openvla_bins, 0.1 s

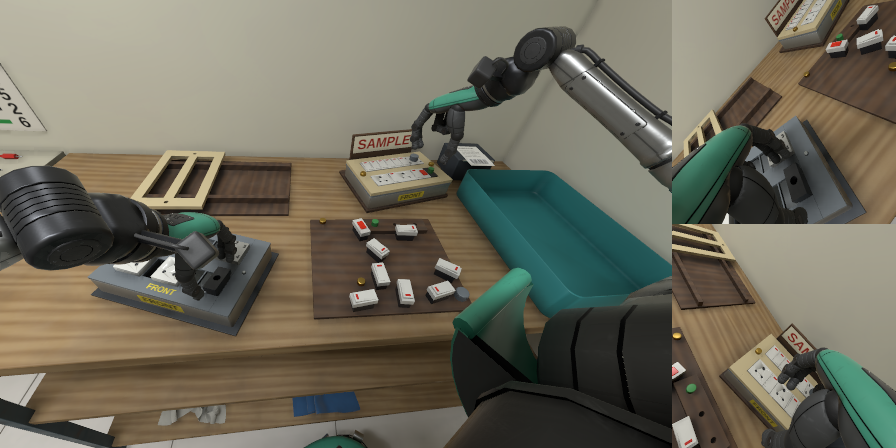R 197 -154 542, -8 73 68, -57 -59 57, 55, tips 15 12 125, 24 82 125, 7 82 125, -10 40 66, -21 39 60. L -194 75 409, -7 74 67, -22 64 -73, 60, tips 15 -9 124, 24 -83 125, 6 -86 126, -10 -40 63, -22 -40 58. Base. Head -35 37. Camera 435, 8 -72 -68

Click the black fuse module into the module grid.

128 128 128 128 128 128 147 128 128 128 128 128 128 128 128 128 128 128 128 128 128 128 126 133 124 124 127 129 146 128 128 128 128 128 128 128 129 128 128 128 128 128 128 128 128 128 128 128 128
